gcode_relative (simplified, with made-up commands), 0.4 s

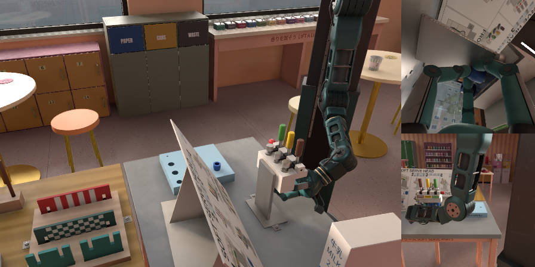R 519 -123 99, 58 -81 4, -5 1 100, 10, tips 0 -4 145, 15 9 150, -16 10 151. Base. Camera 1307 -59 750, -80 -31 -52, -36 93 0

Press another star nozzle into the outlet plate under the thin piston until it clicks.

G91 G1 X0.3 Y-0.6 Z2.9 A0.0 B0.0 C0.0 S0.0
M100 (index) -0.9 0.1 0.1
